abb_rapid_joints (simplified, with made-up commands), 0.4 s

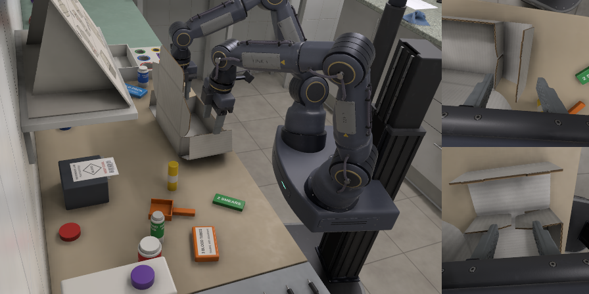R joints -3 29 -3 87 -20 67 -97, 501 -251 80, -1 0 -100, -96 -27 1, 51. L joints -30 25 4 94 -17 66 58, 424 14 152, 8 -11 -99, -29 95 -13, 64. Torso joints 399. Base. Camera 618 1041 826, -18 -79 -59, -98 14 11
T_ROB_R: MoveAbsJ [-2.7,28.7,-2.8,87.0,-20.4,66.5,-96.7], v10, fine, tool0;
T_ROB_R: g_MoveTo 50.8;
T_ROB_L: MoveAbsJ [-30.3,25.1,4.3,94.1,-17.4,66.0,58.4], v10, fine, tool0;
T_ROB_L: g_MoveTo 63.9;
Set_torso [399.1];
Set_base [0.0,0.0,0.0];

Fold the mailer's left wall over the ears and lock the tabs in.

T_ROB_R: MoveAbsJ [-2.5,29.3,-3.0,87.6,-20.6,65.5,-96.6], v10, fine, tool0;
T_ROB_R: g_MoveTo 51.4;
T_ROB_L: MoveAbsJ [-4.7,9.9,9.0,117.7,16.1,33.8,17.3], v300, fine, tool0;
T_ROB_L: g_MoveTo 110.0;
Set_base [-0.1,-0.1,0.0];
